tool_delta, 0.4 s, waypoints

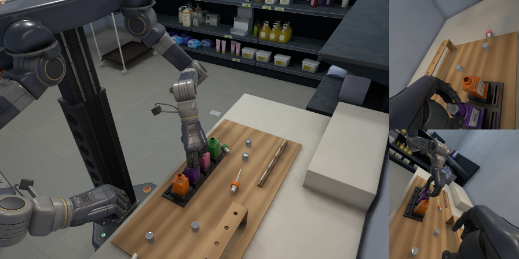R -213 574 405, 27 94 21, 75 -34 56, 25, tips 15 19 125, 15 74 126, 6 44 74, -10 40 66, -22 39 59. L -45 686 683, 1 100 1, -21 -1 98, 19, tips 16 -30 124, 24 -64 125, 6 -64 125, -10 -41 58, -21 -40 53. Base. Camera 803, -3 63 78, 100 5 0

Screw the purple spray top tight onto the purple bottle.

R500499500500500500499t500500500i500500500m500500500r500500500l501500499 L500499500501500591485t501481494i498510497m500509497r500500500l500498498 B500500499
